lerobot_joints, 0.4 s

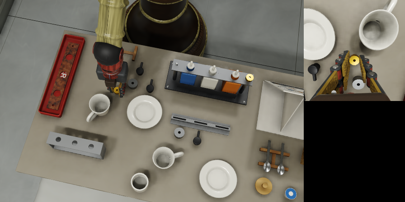R joints -19 37 31 76 0 36 -8, 640 215 46, 1 0 -100, 45 -89 0, 22. Torso joints 255. Camera 965 582 1221, -29 -19 -94, -57 82 0
{"j1.pos": -19.3, "j2.pos": 36.6, "j3.pos": 30.8, "j4.pos": 75.6, "j5.pos": 0.1, "j6.pos": 36.1, "j7.pos": -7.6, "grip.pos": 17, "t1.pos": 255.2}

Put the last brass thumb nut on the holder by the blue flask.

{"j1.pos": -20.3, "j2.pos": 30.9, "j3.pos": 29.4, "j4.pos": 78.5, "j5.pos": 0.2, "j6.pos": 40.7, "j7.pos": -46.0, "grip.pos": 13, "t1.pos": 255.2}
